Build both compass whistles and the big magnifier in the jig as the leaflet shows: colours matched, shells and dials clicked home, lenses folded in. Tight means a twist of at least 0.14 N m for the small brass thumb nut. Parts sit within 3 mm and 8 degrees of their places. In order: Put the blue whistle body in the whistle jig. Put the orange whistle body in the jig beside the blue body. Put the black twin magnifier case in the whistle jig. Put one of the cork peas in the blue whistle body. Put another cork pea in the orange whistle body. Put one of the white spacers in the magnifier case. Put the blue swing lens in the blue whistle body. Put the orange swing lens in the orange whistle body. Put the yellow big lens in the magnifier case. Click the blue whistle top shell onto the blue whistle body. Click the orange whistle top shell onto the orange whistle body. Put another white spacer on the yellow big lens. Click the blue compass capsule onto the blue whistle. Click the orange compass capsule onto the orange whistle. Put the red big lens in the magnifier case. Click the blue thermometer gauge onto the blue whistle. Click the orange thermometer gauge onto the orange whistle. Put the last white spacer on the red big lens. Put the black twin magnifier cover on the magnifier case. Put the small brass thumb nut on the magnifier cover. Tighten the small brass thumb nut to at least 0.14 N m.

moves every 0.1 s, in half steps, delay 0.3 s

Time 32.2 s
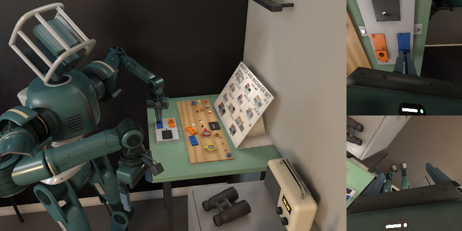C532 R466662407499600500459500409110e396618383 L468715587500600500401500514007e412640633

L500506502
L500506502
L500506500
L500510500
L500512500
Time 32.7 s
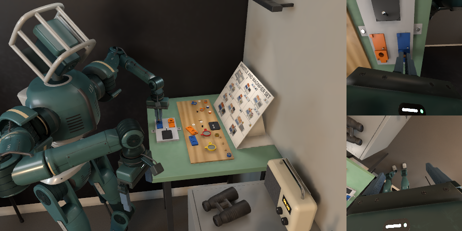C532 R466662407499600500459500409110e396618383 L468716588501600500401501514007e412640633

hold
hold
L500502500500500500514
hold
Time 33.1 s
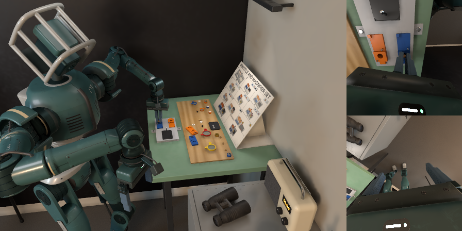C532 R466662407499600500459500409110e396618383 L468718588500600500401500514007e413640633

hold
hold
L502498500
L504486502
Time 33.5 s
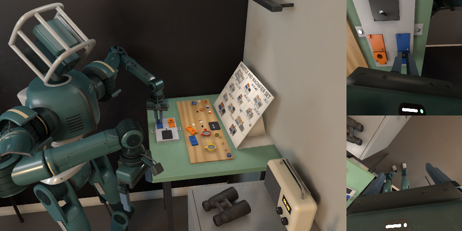C532 R466662407499600500459500409110e396618383 L468718588501600500401501514021e413640633

L510474505
L537478518e514506499
L567488533e536508499
L592496545e557506497
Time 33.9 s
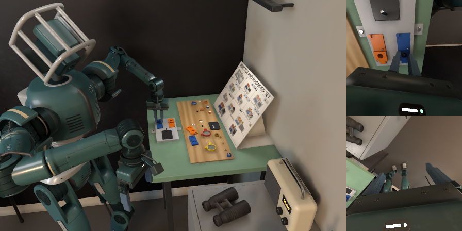C532 R466662407499600500459500409110e396618383 L469716588500600500401500514021e412640633

L609500555e571506493
L615500557
L617500557
L615500557
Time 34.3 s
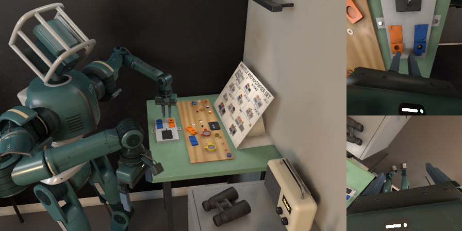C532 R466662407499600500459500409110e396618383 L485713596500600500401500514021e423642632

L609502557
L588508545
L559514530
L531510517
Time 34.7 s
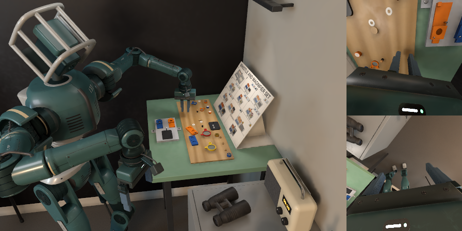C532 R466662407499600500459500409110e396618383 L510713608500600499401500514021e442640627

hold
hold
hold
L500508500
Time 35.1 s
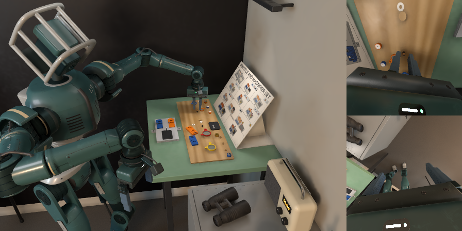C532 R466662407499600500459500409110e396618383 L521715614500600500401500514021e450640624

L500516500500500498500
L500516500
L500510502
L500504500
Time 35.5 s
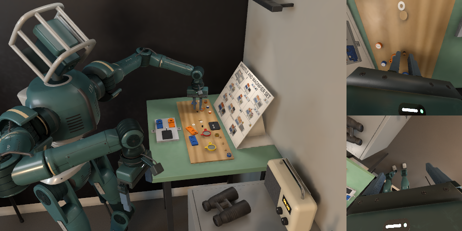C532 R466662407499600500459500409110e396618383 L521716614501600500401501514021e450640624

hold
L500500500
hold
L500500500502500500497
